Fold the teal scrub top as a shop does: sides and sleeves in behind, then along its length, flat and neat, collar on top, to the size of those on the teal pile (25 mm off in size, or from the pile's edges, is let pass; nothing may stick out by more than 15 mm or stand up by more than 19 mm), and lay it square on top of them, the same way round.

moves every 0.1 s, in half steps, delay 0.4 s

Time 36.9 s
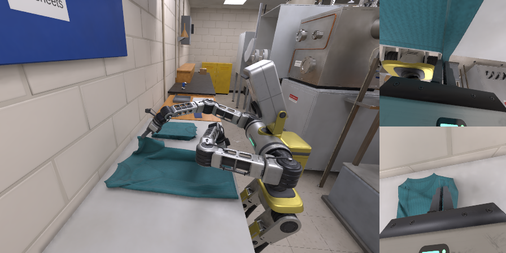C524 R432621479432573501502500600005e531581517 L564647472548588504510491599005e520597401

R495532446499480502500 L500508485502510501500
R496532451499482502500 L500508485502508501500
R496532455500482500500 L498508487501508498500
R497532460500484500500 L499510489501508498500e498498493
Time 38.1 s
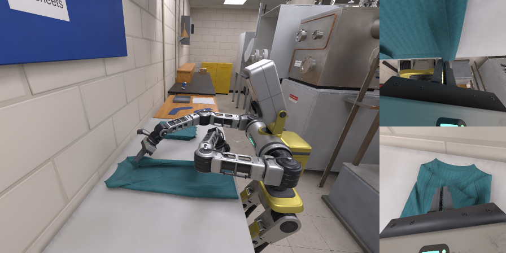C524 R430641447438573473460500592005e524595501 L563652463549587498529485595005e518600395

R500526492500496500500 L499506498502502501500
R500524494 L499506498
R500524494500498500500 L501506498502500499500
R499522496 L502506501
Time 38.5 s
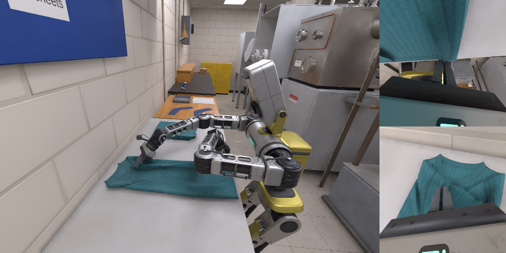C524 R429648443439573470456500590005e524599498 L563654462549587498532485594005e518601394

R499522498 L500506500
R501514498 L500504500
R500504500500498500500
hold
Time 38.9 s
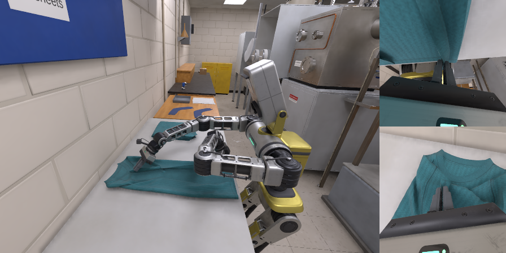C524 R429653441439573469454500589005e523602496 L563655462549587499532483593005e518602393

hold
R501502496500500500505 L499500496500500500504
R502502492500500500513 L498498491500500500513
R503500490 L496498491498500501500
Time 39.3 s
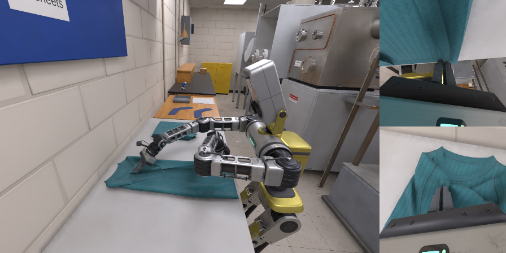C524 R429655441440573468454500589005e523604495 L563656462549587499532483593005e518602393

R504500493500500500507 L496498493496500501509
R504500495 L498500493496498501500
R503500497500500500504 L498500493495498503510
L499500496493498502500
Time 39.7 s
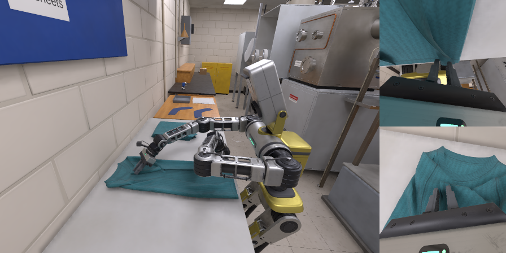C524 R430655440440573468454500589018e523604495 L563655461549587499532483593018e517602392

R502500501500500500504 L498500499491498502512
R501502502 L498500499491498504500
R501502504 L498500499491496504505
R501502504 L500500500489496503500
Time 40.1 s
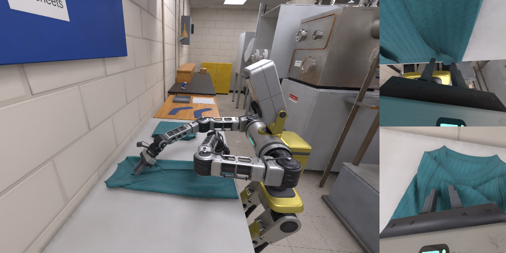C524 R430655439440573468454500589029e523604495 L562655459548588496531487594037e517601392

R501504502 L498502499487496502500
R502504501 L498504499486496504500
R502504501 L501504498484496506500
R501504498 L501504498486494504500
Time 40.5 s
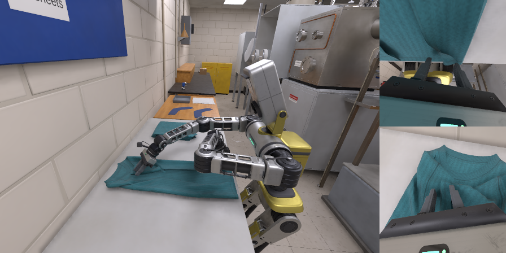C524 R431656440440573468454500589033e524604496 L562655459546588491529494596054e518600394

R501504498500500500497 L501506498489496503500
R502504494500502500497 L498506493493498502500
R503502490 L499504489
R504500480500502500500 L500504479
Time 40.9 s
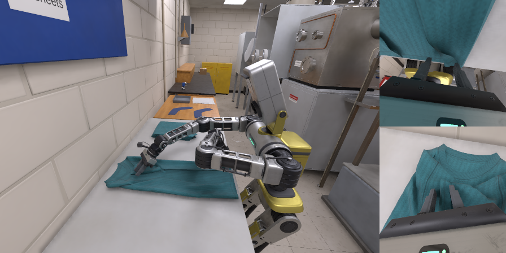C524 R431656440440573468454500589033e524604496 L562656459544588483526506596054e519598399

R503500474500504500497 L500504471
R505500470500506500500 L499502466
R504500472 L500500465
R503500474500504500500 L501502469498500499500
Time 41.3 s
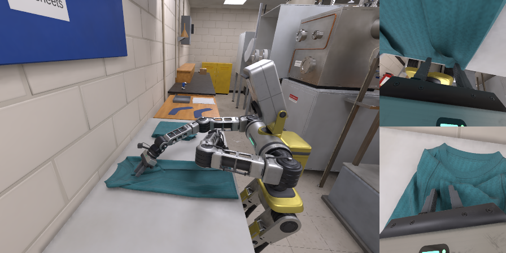C524 R431657438439573469455500589030e524604495 L562657457543588480524510596054e519598400

R504500478500504500496 L500502471
R504500478 L500500473
R504500478500502500497 L502500473
R504500478 L502502473e497490476
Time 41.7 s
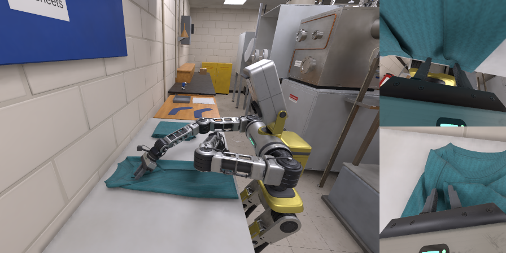C524 R432657432438573471457500591027e523604491 L562657450543588480524510597054e518598394

R506500479500502500500 L501502475
R506500481500504500500 L501500475
R506500481 L503500476
L500500485
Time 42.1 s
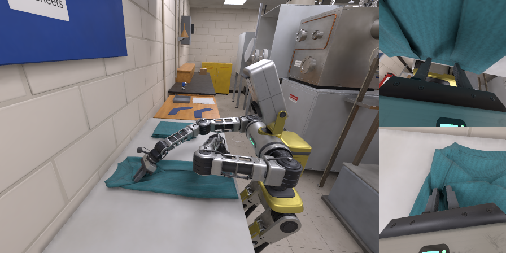C524 R433657427438573472459500591020e523603487 L562658444543588480524511596054e517598388

L499500496
hold
hold
R501488498 L498488499
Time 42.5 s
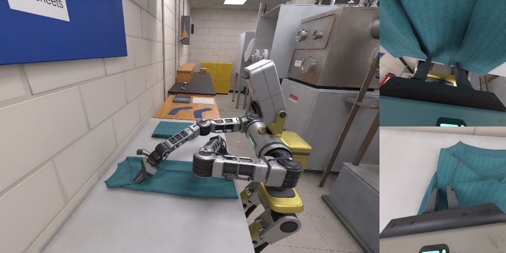C524 R434657423437573473461500592020e523603484 L562658439543588480524511596054e516596383

R502476501 L496474501
R502468501 L496468501
R504470501 L496470501
R504470501 L496470501
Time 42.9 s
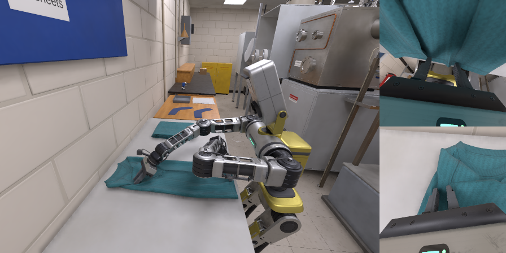C524 R434657424437573473461500592020e523603483 L562658439543588479524511596054e516596383

R504472501 L496472501
R504474501 L496476501
R503480503 L494480500
R505480506 L492484498
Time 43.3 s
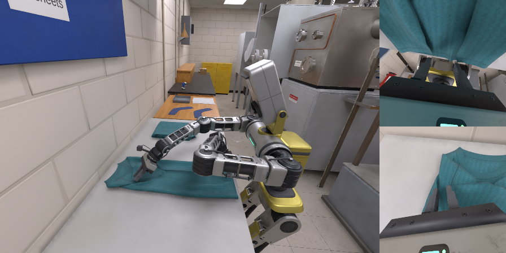C524 R435651424437573473461500592020e523600485 L561651439543588480524511596054e516593382

R505482506500502500500 L490486497
R507484506501504498500 L491486495501498502500
R508484509503504497500 L490486493501496504500
R509480511501506496500 L487486488501496504500
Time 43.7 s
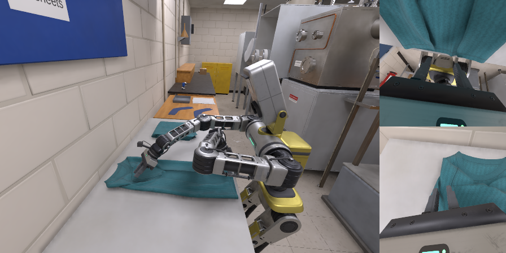C524 R435645424437573473461500592020e523597487 L560646439543588479524511596054e516591381

R510480515501508496503 L484486485501496504500
R510480517502510494500 L483486480501494504500
R511480518502512492500 L481486478500492506497
R515482521502516492500 L479486473502490509500
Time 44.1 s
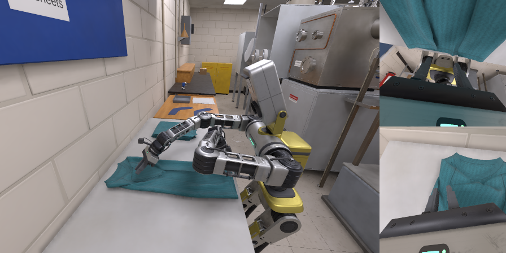C524 R437641426438574476463500593020e523594489 L558643438542589481522511597054e516589379

R516480525502518492503 L475488470504488509500
R516480530503520490500 L475488466503486511500e511478447
R518480530503522488500 L471488462501484511500e514478446
R520482533501524488500 L471488458500484513500e517480442
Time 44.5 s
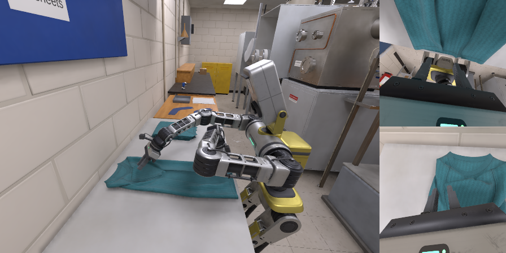C524 R440637429439577481471501596023e523590491 L554640433539591483517511598051e517586373

R520482533501526488504 L467488455502482513497
R523484536502528486500 L465488454504480516497
R524484538502530486500 L463488454502478515500
R524486540502532486500 L463490456502478515500
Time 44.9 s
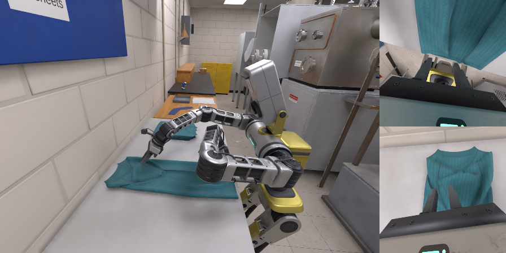C524 R443633436443582492487500599026e524585492 L548637426533594489505510599051e519582362

R524488538500532485504 L460492457502476515500
R525488536500532487500 L460492459502476515500
R525490534500532487500 L461492464502476513497
R525494530497532489500 L460492472502476513497
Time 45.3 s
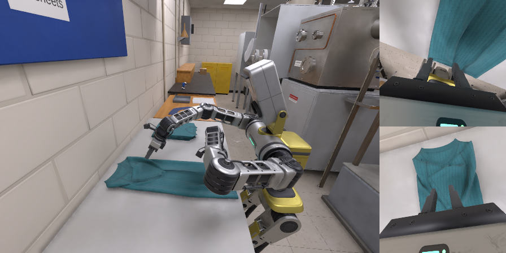C524 R448629444451587504508500600030e525581494 L540635416524597496489507599048e524580348

R524494526496530493503 L460492480501476511500
R522496523495528496500 L461492491502476509500
R521500521493526496500 L463494498502476507500e507490496
R520502518492524498500 L464494502502476507500
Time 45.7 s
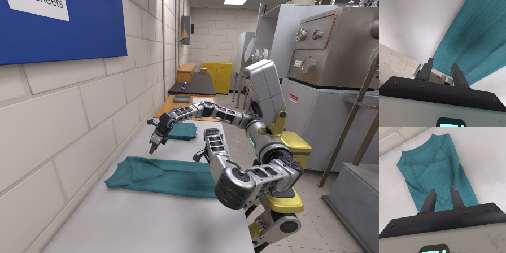C524 R453627451460591513529498596034e526578495 L533633408515599501473503596045e531579336

R520500516492524498500e505490518 L463494504500478506500
R521500514492526498500 L463494506501478504500
R519500514492526500503 L463494506501478504500
R519502514492524500500 L463494504501476504500
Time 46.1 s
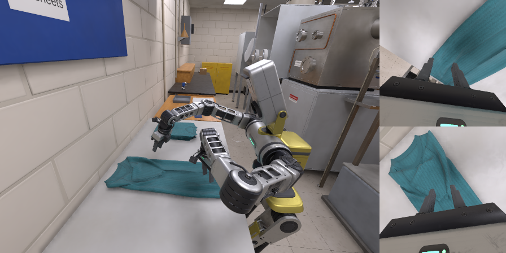C524 R458627456468593517550501586037e526577498 L524632406507600505454499589045e533579332

R519500514492524498500 L462494503500476506500
R517500513492524498500 L461494505502478507500
R518500511490524499500 L463496506503478505500
R518500511490524499500 L463496506501478504500
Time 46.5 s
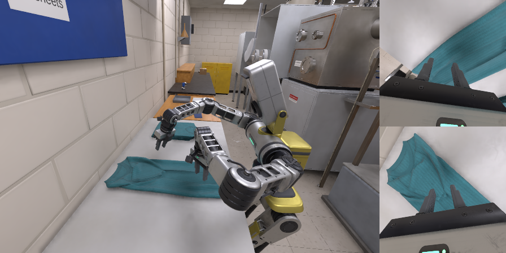C524 R462627459471594517564505577037e527576502 L517630407503600506441497581045e533577334

R518502511492524498500 L463496506501478504500
R516502511492522498500 L465496506501478504500
R514500508492522500500 L465496506501478504497
R514500508492522500500 L467496507501480504500
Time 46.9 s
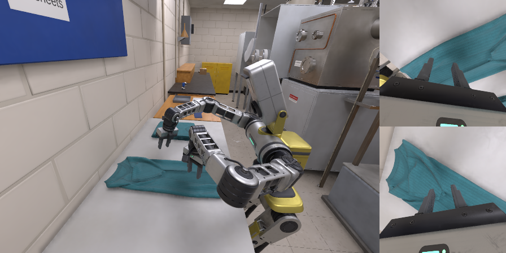C524 R466627462475596516578510561040e529575506 L508629408498600507427493568045e532577335

R515500506492520500500 L467496505501480504500
R513500506492520500500 L469498506501480504500
R513500506492520500500 L469498508499482504500
R512500503492518500500 L471498508499482504500
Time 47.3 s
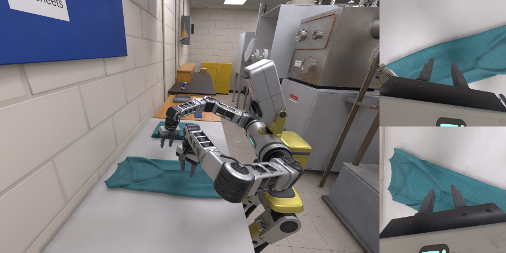C524 R470627464479597514588513547040e530575510 L500628409493600507417491555042e530576338

R512500503492516500500 L473498507501482502500e496490515
R510500503494516498500 L473498507501484502500
R510500503494516498503 L473498507501486504500
R510502503494516500500 L475498507499486504500
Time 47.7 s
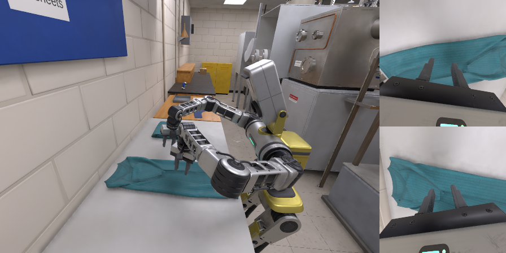C524 R473627466481597511593515532040e531575513 L493628411490599505410489543042e528576341

R508502502494514500500 L477498506499486502500
R508500502494514500500 L477498506501486502500
R508500500494512500500 L477500506501486502500
R508500500494512500500 L479500506499488502500
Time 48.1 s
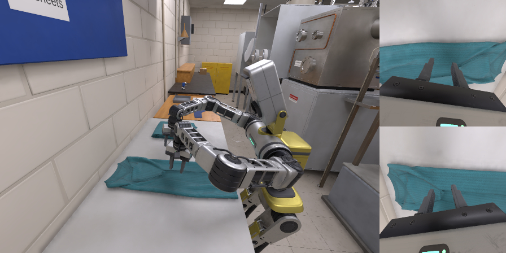C524 R475627466482598508597516520043e532576516 L487627412487599505406486532042e527574345

R506500502496512501500 L481500507499490502500
R506500500496510499500 L483500508501490502500
R506500500496510499500 L484500506501490502500
R506500500496510501500 L484500506499490502500
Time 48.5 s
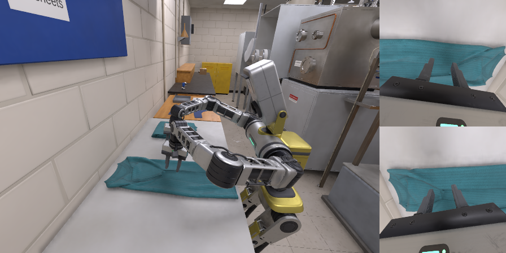C524 R476627466482598506598517511043e533576518 L483627413486599504404485523042e526574348

R504500499496510501500 L484500506499490502500
R504500499496510501500 L484500506499490502500
R504500499496510501500 L484500506499490502500
L491500504
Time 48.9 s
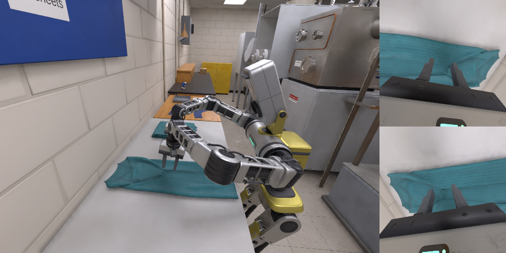C524 R478627467483598504599517501043e533576520 L479627415484599502402484514042e524574351

R502500501498502499500
hold
L500500500
B499500500
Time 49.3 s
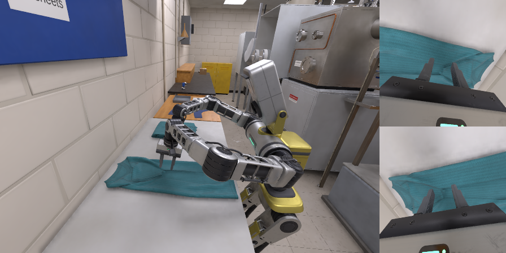C524 R479627466483598502598518494043e534576521 L476627416483598501402483508042e523574354

B494500500
R500500500 B485500500
B473500500
B463500501
B454500501
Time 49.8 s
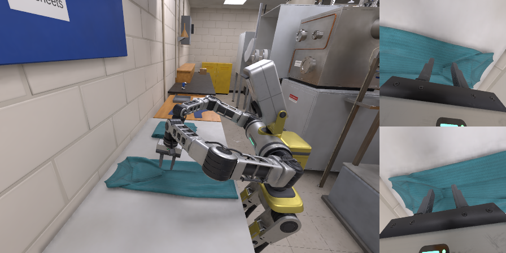C524 R479627466483598501598517493043e534576521 L475627416483598501402482507042e523574354

B446500501
B440500501
B435500501
B433500501
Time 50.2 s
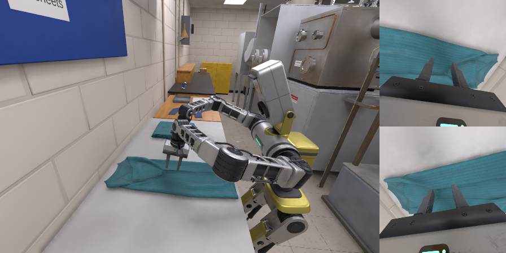C524 R489627466483599501598517493043e544576521 L485627415483598501402483507042e534574354

B433500501
B434500501
B437500501
B442500500
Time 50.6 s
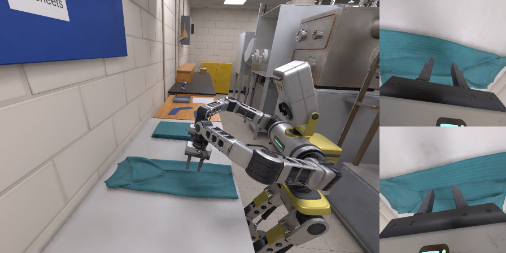C524 R514627464483599501598517493043e569576519 L511627413483598501402483507042e559574352

B449500500
B457500501
B466500501
B477500500
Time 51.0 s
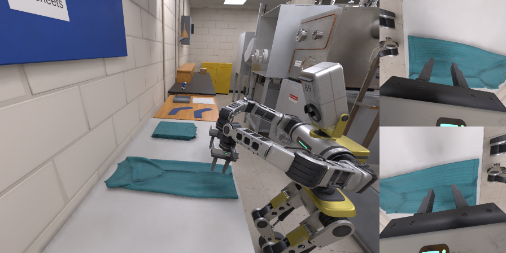C524 R543627462483598501598517493043e598576517 L540627411482598501402482507042e588574350

B488500500
hold
hold
hold
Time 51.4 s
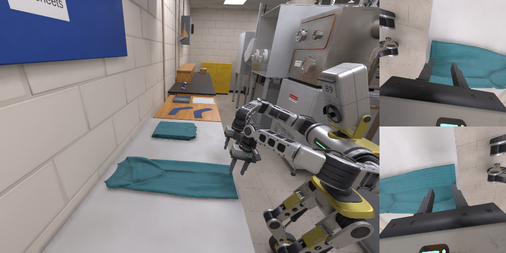C524 R561627460483598501598517494043e617576516 L557627410482598501402482507042e607574349

hold
hold
R500508500 L500508500
R499520502 L498520499
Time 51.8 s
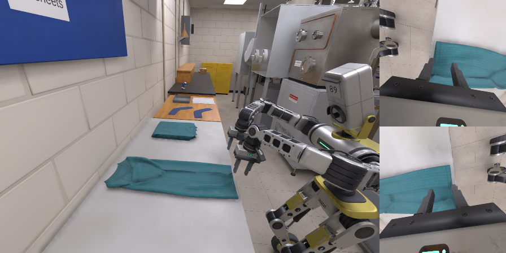C524 R565627460483598501598517494043e620576516 L562627410482598501402482506042e610574348

R497542503501500498500 L496542499501500498500
R497560503 L494560500
R497576503499500498500 L492576500501500498500
R496586505499502498500 L491584502501500496500
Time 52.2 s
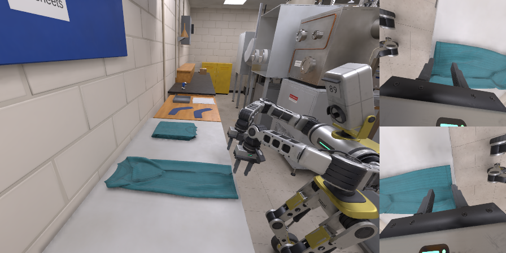C524 R565628460483598501598517494043e620577516 L562628410482598501402482507042e610574348

R496582505501502498500 L494582500
R497568503501500498500 L494568500501502498500
R498546501 L496546499
R499528502 L498528499
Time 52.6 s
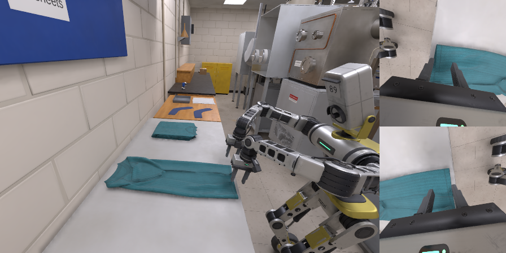C524 R564639461484599501599516494043e618582516 L560639409484599501402484506042e608580348

R500512500501500498500 L500512500
hold
hold
hold
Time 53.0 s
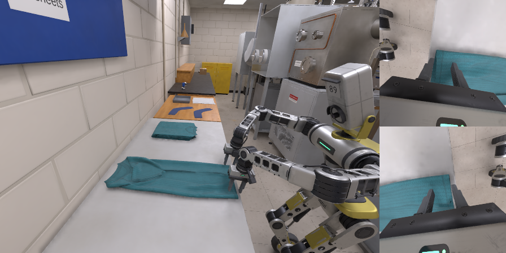C524 R564655462486599501599515493043e617589516 L559655409486599501401486507042e606587350

hold
hold
L498500501
hold
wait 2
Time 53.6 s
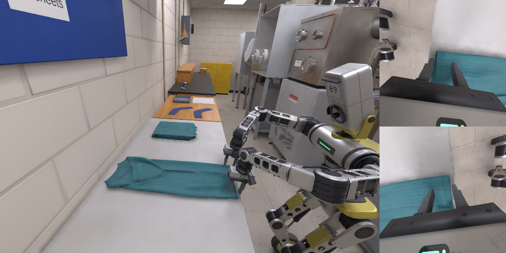C524 R564656462486599501599514493043e617590516 L559656410486599501401486507042e606588350

R500502500 L500502500499500498500
R500506500498500499500 L500506500
R499514502499500498500 L500512500499500498500
R499518502499500496500 L500518500499500496500
R501522498500500494500 L500522500500500494500
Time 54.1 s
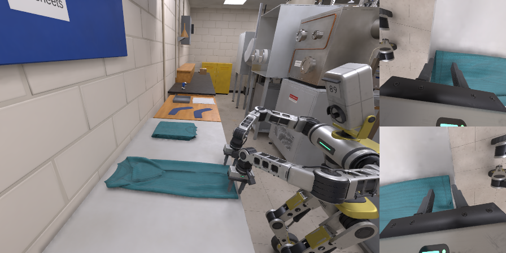C524 R564656462486599501599514493043e617590516 L559656410486599501401486507042e606588350

R501522498500500494500 L498522499
R500516500 L498516499501500496500
R499508502 L500508500
hold
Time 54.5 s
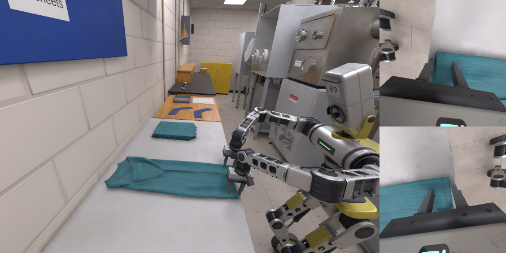C524 R564659462489599501599511493043e616592515 L559659410489599500401489507042e606590351

hold
R496502501501500498494 L498506499498500499492
R493502502501500498489 L494506500498500499490
R494504500 L494504500500500500496
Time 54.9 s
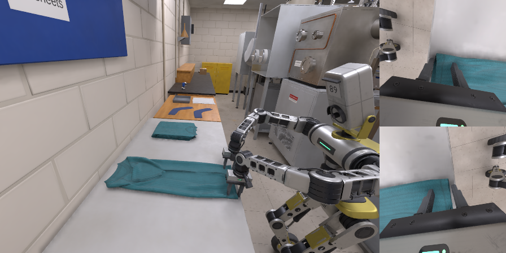C524 R564661462491600501599509493043e616593514 L559661410491600501401491507042e605592352

R496504501500500500492 L496504499500500500490
R494502500 L496504499500500500494
R496504501500500500495 L494504500500500500497
R496504501 L494502500
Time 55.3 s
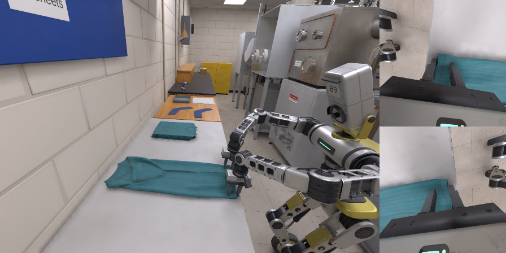C524 R563661462491600501599509493032e615594514 L558661410491600500401491507030e605592353

R496504499500500500494 L496502501501500498493
R496504501 L496502501
R496504501501500498495 L494504500500500500495
R496504501
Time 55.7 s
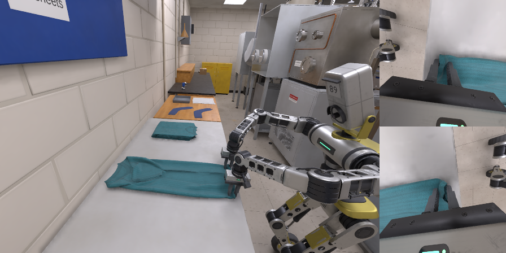C524 R562661462491600501599509493020e615594513 L557661410491600500401491507020e605592353

R496504501500500500496 L494504500500500500495
R496506501
R496506501 L496504501
R496504501 L496504499
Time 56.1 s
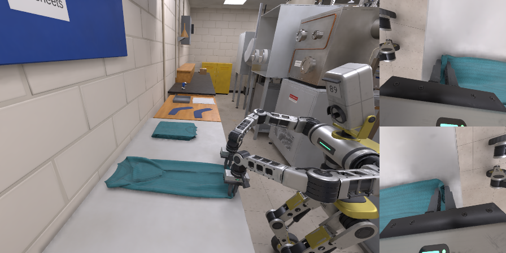C524 R561661462491600501599509493011e615594513 L556661410491600501401491507011e605592354

R496506501 L494504498
L496504499
hold
hold
